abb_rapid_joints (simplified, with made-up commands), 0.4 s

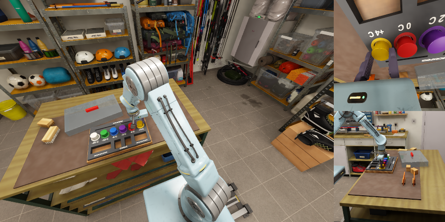R joints -22 38 -4 104 -8 45 4, 543 166 67, 0 0 -100, 0 100 0, 36. Torso joints 582. Base. Camera 16 157 672, 66 -24 -71, -35 -94 0
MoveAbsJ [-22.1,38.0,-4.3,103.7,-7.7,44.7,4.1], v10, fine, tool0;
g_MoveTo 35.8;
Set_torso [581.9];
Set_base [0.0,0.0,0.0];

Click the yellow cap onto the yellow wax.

MoveAbsJ [-22.0,38.1,-4.3,103.9,-7.6,44.4,4.1], v10, fine, tool0;
g_MoveTo 50.8;
Set_base [0.0,0.1,0.0];
